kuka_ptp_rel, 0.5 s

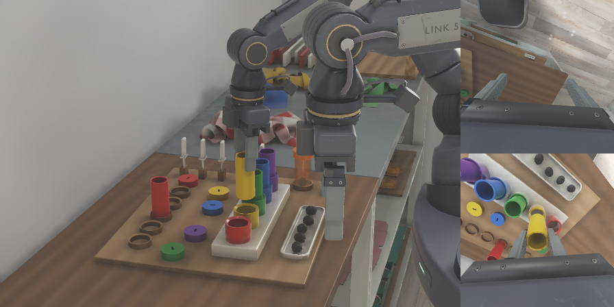R joints -18 33 -3 90 -20 60 -3, 501 -120 180, 5 2 -100, -47 88 0, 37. L joints 10 -1 -3 91 -20 85 -12, 361 381 325, 0 0 -100, 0 100 0, 110. Torso joints 586. Base. Camera 415 1267 758, 8 -92 -37, -100 -7 -2

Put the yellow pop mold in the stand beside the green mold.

R: PTP_REL {A1 0.66, A2 1.71, A3 -0.34, A4 1.56, A5 -0.45, A6 -3.38, A7 0.33}
R: GRIP(32.2)
